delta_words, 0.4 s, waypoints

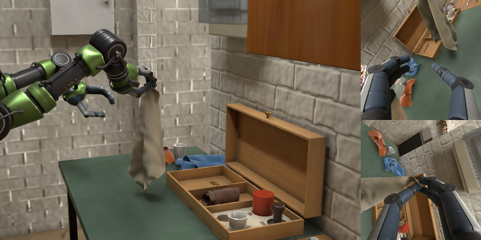R -93 214 1405, 54 26 80, 40 -92 3, 0, tips 0 -5 145, 12 4 147, -12 2 147. L -255 320 1586, 90 38 -21, -42 67 -61, 44, tips 0 31 145, 12 -30 147, -12 -30 146. Base. Camera 586, 0 23 97, 100 0 0

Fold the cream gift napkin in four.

R right 6 up 17 near 10 tipnear 4 ccw 2 tipright 6t500524486i500481490m500479489 L left 3 down 24 near 22 tipnear 20 ccw 4 tipleft 2 open 1t500501500i500500499m500500500 B500500500
